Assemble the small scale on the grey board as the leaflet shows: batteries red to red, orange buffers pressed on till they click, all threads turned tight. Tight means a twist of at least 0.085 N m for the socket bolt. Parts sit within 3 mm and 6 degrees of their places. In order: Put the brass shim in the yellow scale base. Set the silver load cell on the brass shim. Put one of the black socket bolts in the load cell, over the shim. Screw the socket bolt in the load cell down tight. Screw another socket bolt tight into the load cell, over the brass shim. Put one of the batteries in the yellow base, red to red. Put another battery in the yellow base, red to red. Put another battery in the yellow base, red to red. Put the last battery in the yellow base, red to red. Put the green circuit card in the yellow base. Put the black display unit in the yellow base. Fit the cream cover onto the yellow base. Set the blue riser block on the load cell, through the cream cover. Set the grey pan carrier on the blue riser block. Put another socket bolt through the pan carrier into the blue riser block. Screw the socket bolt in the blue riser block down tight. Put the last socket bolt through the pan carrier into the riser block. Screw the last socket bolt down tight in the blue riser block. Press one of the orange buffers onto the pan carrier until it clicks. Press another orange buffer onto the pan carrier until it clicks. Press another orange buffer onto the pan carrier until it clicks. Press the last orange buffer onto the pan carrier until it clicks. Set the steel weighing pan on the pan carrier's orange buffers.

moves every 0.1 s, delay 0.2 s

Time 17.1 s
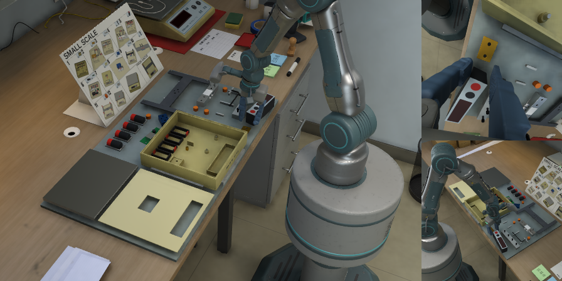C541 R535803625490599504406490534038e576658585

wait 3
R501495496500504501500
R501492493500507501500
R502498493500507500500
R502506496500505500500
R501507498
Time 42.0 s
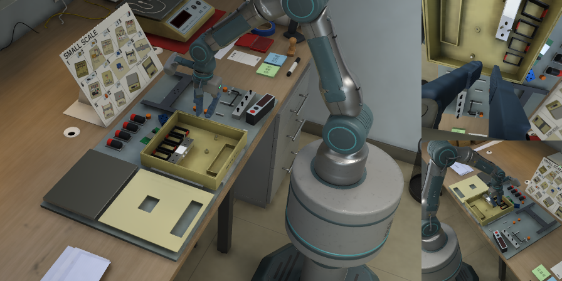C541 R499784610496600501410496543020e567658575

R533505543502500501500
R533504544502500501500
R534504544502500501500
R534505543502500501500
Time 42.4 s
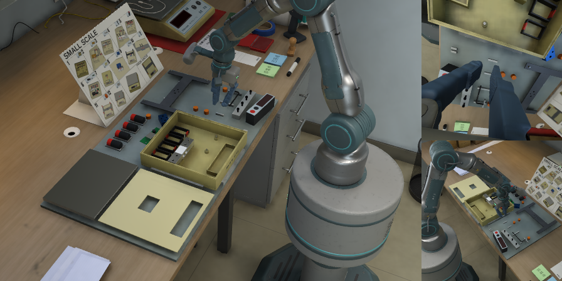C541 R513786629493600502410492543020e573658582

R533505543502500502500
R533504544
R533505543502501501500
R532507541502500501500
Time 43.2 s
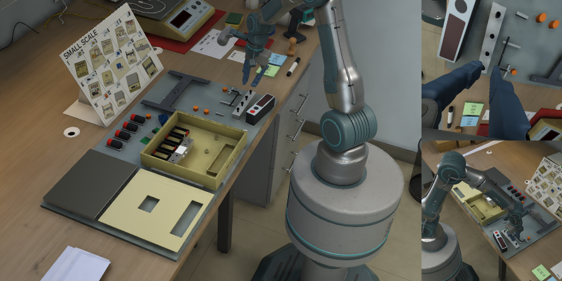C541 R541793667487599505411486542020e582664602

hold
hold
hold
hold
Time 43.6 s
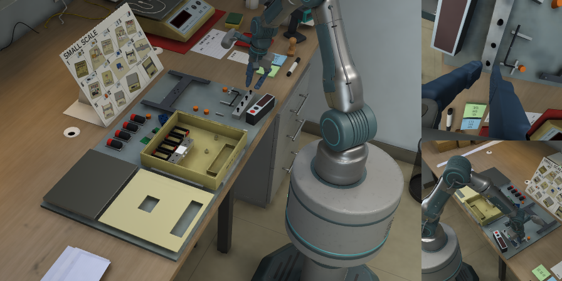C541 R542797668487599505411486542020e581665604

R500499499
hold
R499499498
hold
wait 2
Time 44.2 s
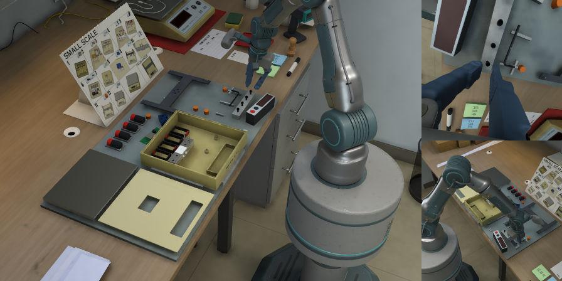C541 R542798668487599506411486542020e581665604

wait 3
R501506499
R501514500
R500517500
R500513499
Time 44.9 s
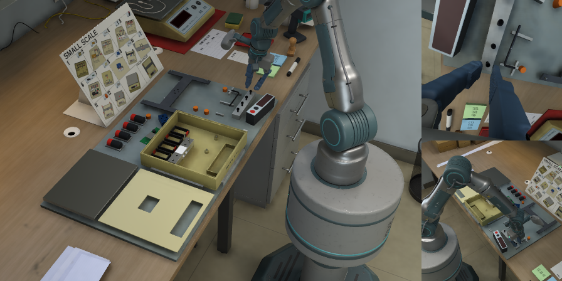C541 R542801668487599506410486542020e580667606

R501508498
R502503498
R502501498
hold
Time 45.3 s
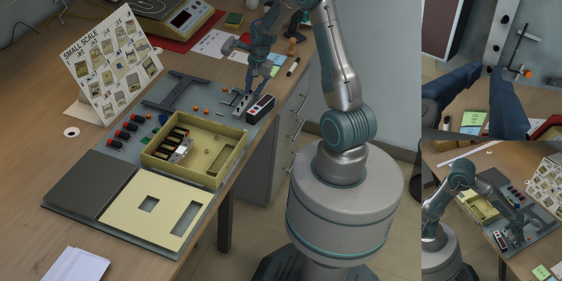C541 R542805668487599505410486542020e579668608

R501501499
R501501499500500500486
hold
hold
hold
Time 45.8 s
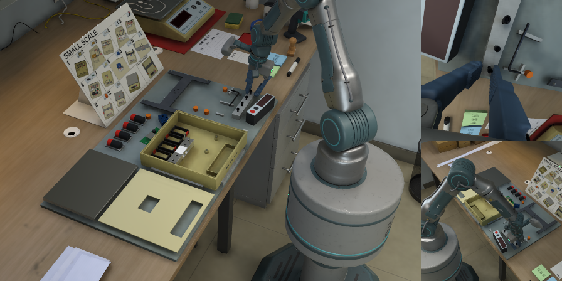C541 R543805668487599506411486542020e579668608

hold
hold
R501501499500500500497
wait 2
R501487499
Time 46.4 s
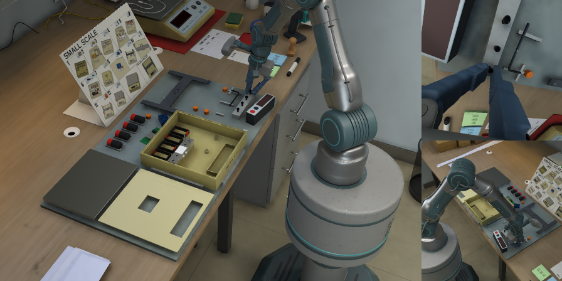C541 R543805668487599506411485542009e579668608

R500472497
R494460490
R487459480
R479469469
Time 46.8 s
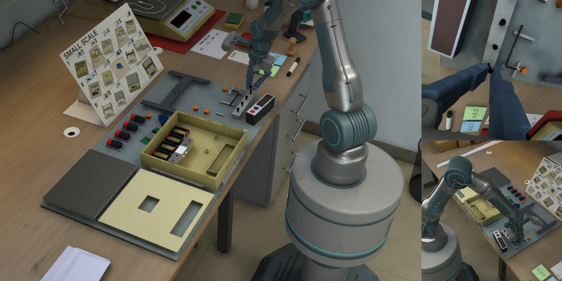C541 R542796666487599506411485542009e581664602

R473483461
R470493456
R470495455
R470495455
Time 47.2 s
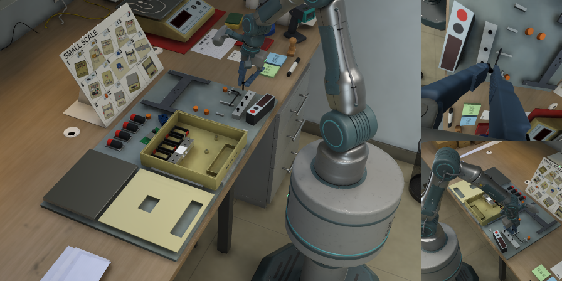C541 R531787651487599506411486542009e580658590

R470496455
R470497455
R470497455
R469496455
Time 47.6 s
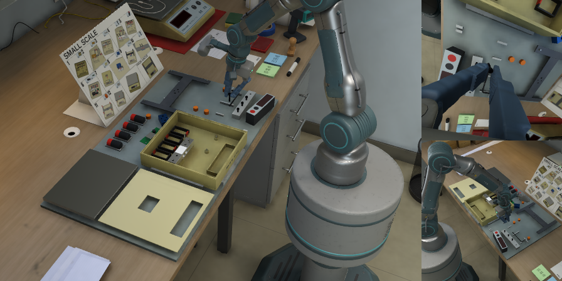C541 R520786635488599507411486542009e578657583

R469496455
R470496455
R470496455
R470496455
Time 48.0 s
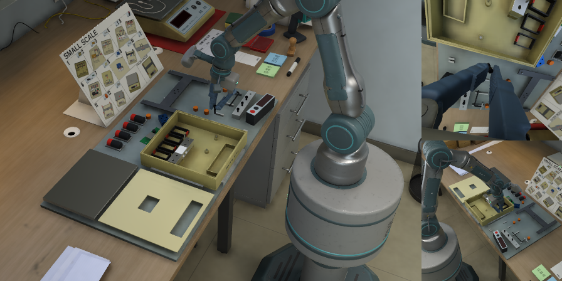C541 R505784614488599507411486542009e574656573

R469496455
R469496455
R470496455
R470496456
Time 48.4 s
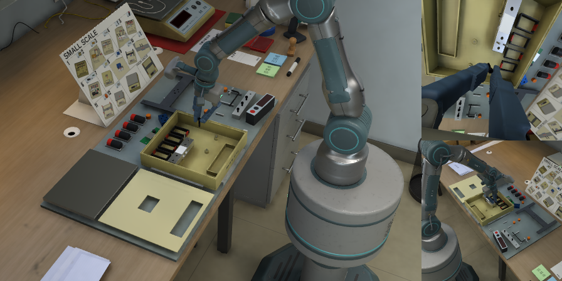C541 R492783595488599507411486542009e569656567

R470497456499500500500
R470500457
R473504461
R483511475
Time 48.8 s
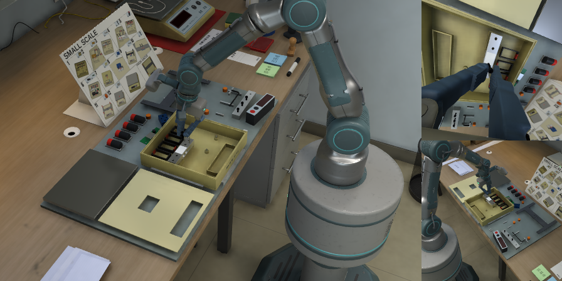C541 R479782576488599507411486542009e562659561

R493517489
R500512498
R501504500
hold
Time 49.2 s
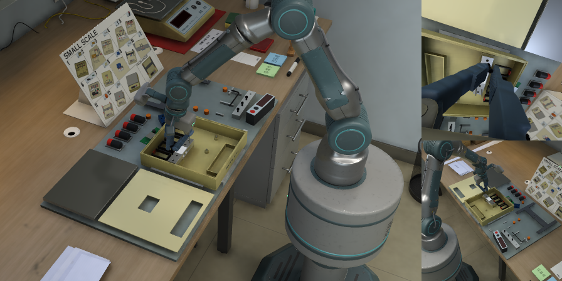C541 R475788569488599507410486542009e555662559

R501499501
hold
hold
R502498501
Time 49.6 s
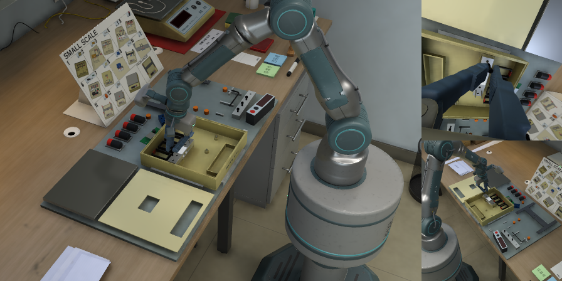C541 R475788569488599507411486542009e555662559

R503498502
hold
hold
hold
hold
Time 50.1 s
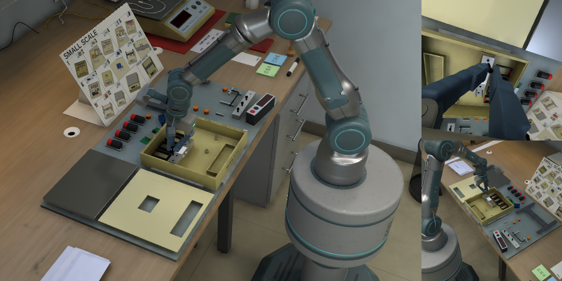C541 R475788570488599507411486542009e556662559

hold
R501499500
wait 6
R501503500500500501500
R501507500501500502500
R501509501
R501508501501500502500
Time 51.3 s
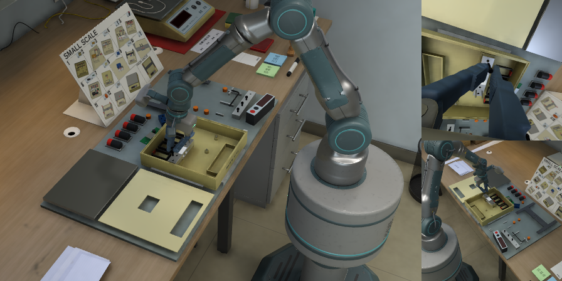C541 R475790570486599507411485542009e555662559

R501507501
R502505500
R501504500
R501503500
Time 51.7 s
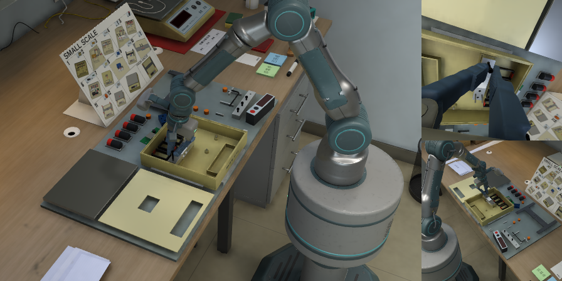C541 R475794570485599508411483542009e554663559

hold
hold
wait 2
R501506501
R501512501
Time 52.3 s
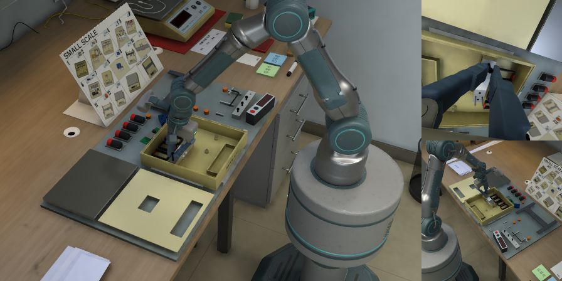C541 R475795570485599508411483542009e553664559

R501510500
R501502500501500500509
hold
hold
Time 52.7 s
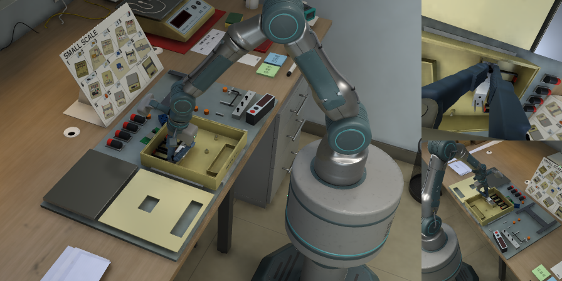C541 R475799570485599508411483542009e551665559

hold
hold
hold
hold
hold
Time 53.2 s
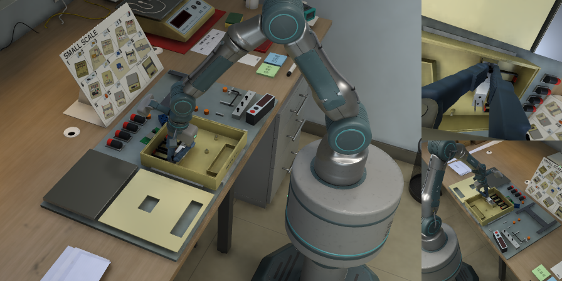C541 R475798570485598509411483542011e551665559

hold
hold
R500498498491519489500
R498496496483538480500
R494498495482546483500
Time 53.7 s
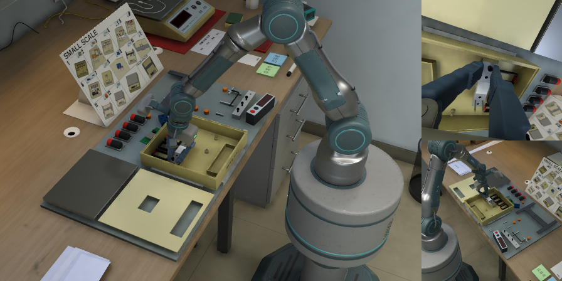C541 R475798570487599508412484545018e551665559

R494499495487544490500
R498498494494528495500
R503498494
R509499497
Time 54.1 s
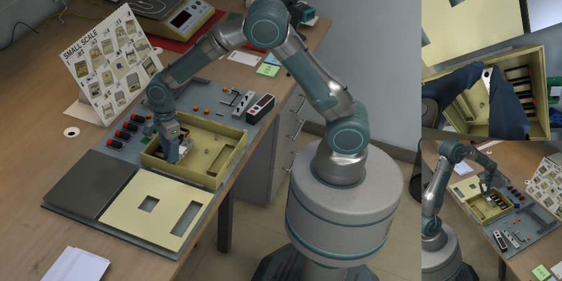C541 R473798568507599487456515589018e541672565

R515499501499499500500
R520499504
R519499505
R512499505
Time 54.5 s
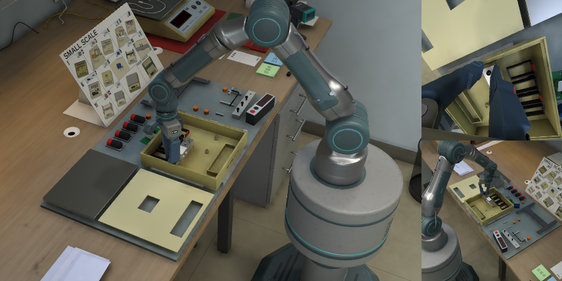C541 R476798569506599486459515590018e544670565

R503499504
R489499499
R478499492
R485499489
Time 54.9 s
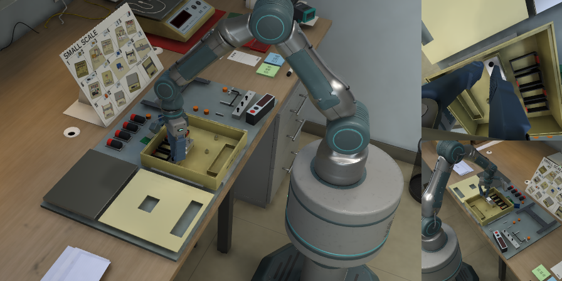C541 R477798570507599486459516590018e543671566

R498499492
R510498498
R516498502
R520498504
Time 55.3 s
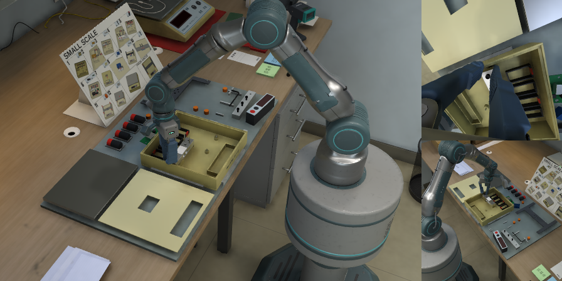C541 R473798567507599486459515590018e542672565

R519499505
R513499505
R503499505
R489499499
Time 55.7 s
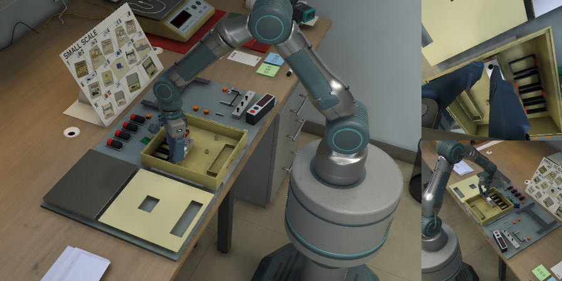C541 R479798570506599486459515590018e545670566

R479499492
R485499489
R498499492
R510498498
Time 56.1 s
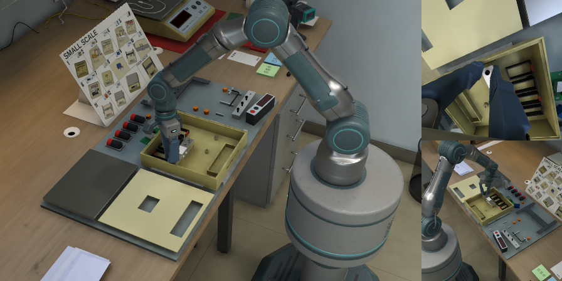C541 R473798567508599486459516590018e541673565

R516498502
R520498504
R519498505
R513498505
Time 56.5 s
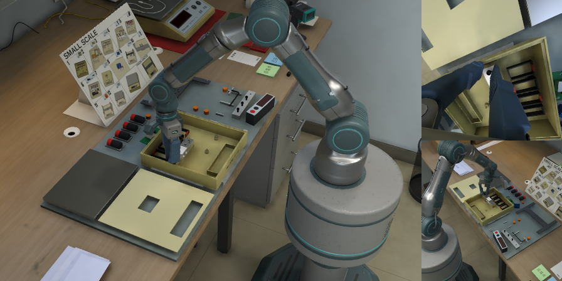C541 R476798569506599486459515590018e544670565

R503499505
R488499498
R479499492
R486499489
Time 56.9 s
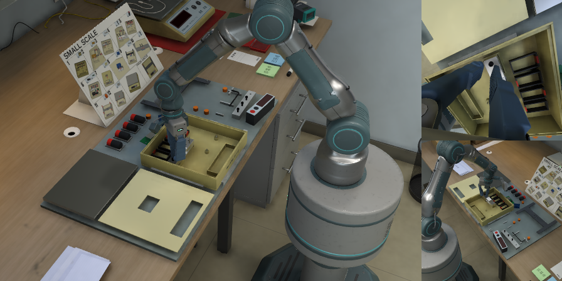C541 R477798570507599486459516590018e543671566

R499499492
R509498498
R516498502
R520498504
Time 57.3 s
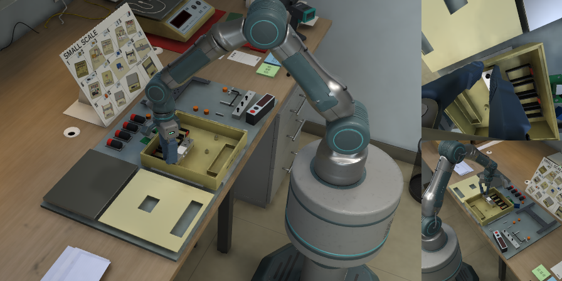C541 R473798567507599486458515590018e542672565

R519499505
R512499505
R503499504
R489499499
